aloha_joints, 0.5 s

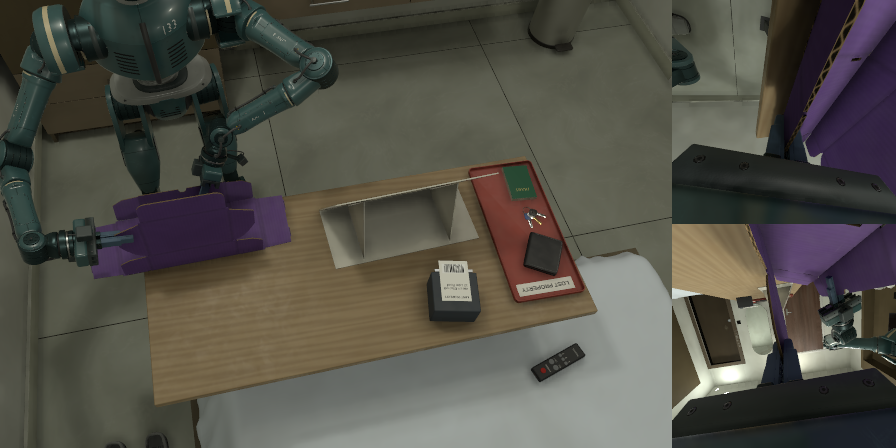R joints 43 37 -32 70 125 -78 -85, 540 -163 981, 4 98 -18, -100 3 -8, 2. L joints 92 35 -116 120 52 -42 5, 413 27 877, 31 -44 -84, 93 -4 37, 3. Torso joints 396. Base. Camera 1357 48 2283, -47 19 -86, 31 95 4
[1.604, 0.611, -2.033, 2.098, 0.909, -0.733, 0.090, 0.02, 0.745, 0.651, -0.552, 1.220, 2.190, -1.368, -1.484, 0.02, 0.396, 0.000, 0.000, 0.000]

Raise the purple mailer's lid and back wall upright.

[1.581, 0.518, -2.049, 1.797, 1.639, -0.689, -0.416, 0.00, 0.881, 0.563, -0.629, 0.960, 2.205, -1.471, -1.404, 0.27, 0.393, 0.000, 0.000, 0.000]
